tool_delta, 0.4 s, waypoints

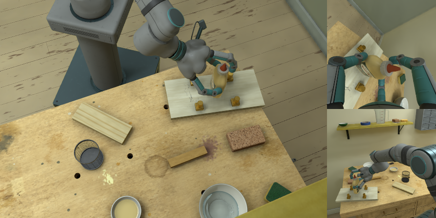R 213 849 506, 81 58 -3, 25 -41 -88, 76, tips 0 -54 179, 29 17 174, -48 28 179. Camera 1003, 2 91 41, 100 -2 0

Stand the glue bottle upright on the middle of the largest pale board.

R480489515500500500485t500518496i499499500m517479494
